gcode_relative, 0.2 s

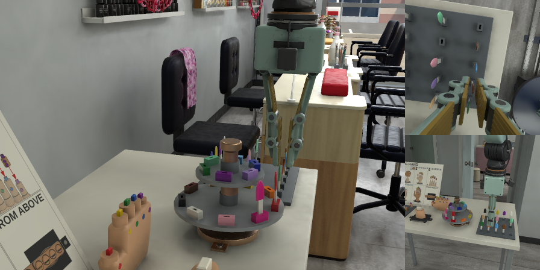R 597 -294 929, 0 0 -100, -100 -1 0, 13. Camera 515 586 1215, 26 -93 -28, -96 -27 2

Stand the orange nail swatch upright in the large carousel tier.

G91 G1 X-0.2 Y0.1 Z-2.7 A0.1 B0.2 C0.0 S0.0
